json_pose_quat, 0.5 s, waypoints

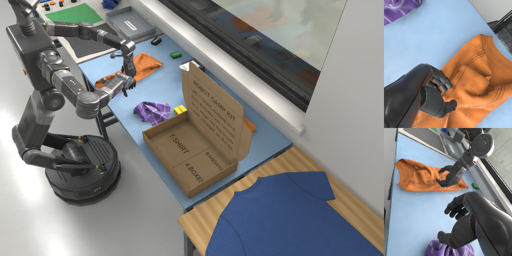R 344 -266 141, 5 9 -99, 58 81 10, 40, tips 15 19 124, 21 74 125, 4 74 125, -12 75 122, -28 77 109. L 435 -21 58, -11 62 -78, 6 78 62, 26, tips 15 -27 124, 21 -67 125, 4 -67 125, -12 -67 121, -27 -69 110. Base. Camera -168 -1655 1385, 39 56 -74, 82 -57 1
{"right": {"position": [0.344, -0.266, 0.141], "rotation": [0.013, 0.303, 0.952, 0.049], "gripper": 0.040, "thumb": [0.015, 0.019, 0.124], "index": [0.021, 0.074, 0.125], "middle": [0.004, 0.074, 0.125], "ring": [-0.012, 0.075, 0.122], "little": [-0.028, 0.077, 0.109]}, "left": {"position": [0.435, -0.021, 0.058], "rotation": [0.061, -0.009, -0.942, -0.329], "gripper": 0.026, "thumb": [0.015, -0.027, 0.124], "index": [0.021, -0.067, 0.125], "middle": [0.004, -0.067, 0.125], "ring": [-0.012, -0.067, 0.121], "little": [-0.027, -0.069, 0.110]}, "base": [0.000, 0.000, 0.000]}

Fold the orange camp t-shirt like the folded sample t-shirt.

{"right": {"position": [0.343, -0.266, 0.141], "ring": [-0.012, 0.076, 0.122], "little": [-0.028, 0.078, 0.109]}, "left": {"position": [0.444, -0.011, 0.090], "rotation": [0.031, 0.002, -0.967, -0.254], "gripper": 0.034, "thumb": [0.015, -0.022, 0.124], "index": [0.021, -0.072, 0.125], "middle": [0.004, -0.072, 0.125], "ring": [-0.012, -0.071, 0.121], "little": [-0.027, -0.075, 0.110]}}
